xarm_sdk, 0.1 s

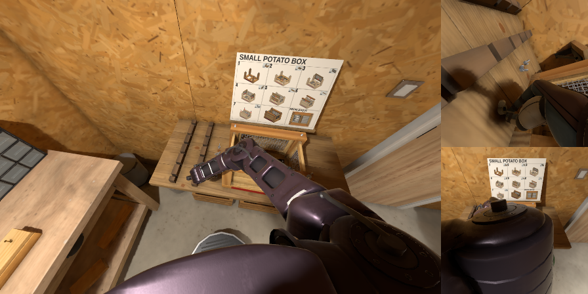R 460 -60 17, -17 -31 -94, 92 -40 -4, 0, tips 12 32 104, 14 43 105, 5 37 58, -8 34 52, -17 33 47. Base. Head -11 54. Camera 123 -16 754, 57 -11 -81, -20 -98 0
arm.set_servo_cartesian([460.0, -60.2, 17.3, -177.8, 20.4, 67.2])
arm.set_gripper_position(0)
arm.move_thumb(12.2, 32.1, 104.0)
arm.move_index(13.9, 43.2, 105.3)
arm.move_middle(4.9, 36.9, 57.8)
arm.move_ring(-8.0, 34.1, 52.0)
arm.move_little(-17.3, 33.0, 47.1)
base.move(0.0, 0.0, 0.0)
head.move(-11.4, 54.4)

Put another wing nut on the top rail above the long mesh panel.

arm.set_servo_cartesian([461.7, -56.0, 28.8, -177.7, 20.4, 67.2])
arm.set_gripper_position(2)
arm.move_thumb(13.6, 43.1, 99.9)
arm.move_index(16.0, 31.5, 100.6)
arm.move_middle(4.9, 36.9, 55.7)
arm.move_ring(-8.1, 34.1, 51.7)
arm.move_little(-17.0, 33.0, 46.6)
base.move(-0.1, 0.0, 0.0)
